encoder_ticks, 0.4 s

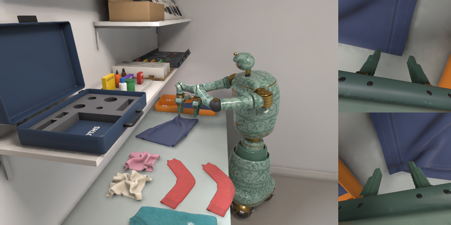R joints 80 27 -55 84 120 -135 -50, 583 -163 873, -1 8 -100, 53 85 6, 59. L joints 94 -5 -83 83 117 -120 94, 469 -93 869, 6 2 -100, -54 -84 -5, 58. Torso joints 220. Base. Camera 931 1606 1606, -13 -92 -38, -99 14 0
2959,2354,1418,3002,3413,508,1480,59,3120,1996,1102,2993,3378,685,3118,58,220,0,0,2048

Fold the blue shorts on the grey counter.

2909,2352,1435,3015,3348,544,1448,59,3086,1987,1090,2968,3331,705,3090,58,220,0,0,2048
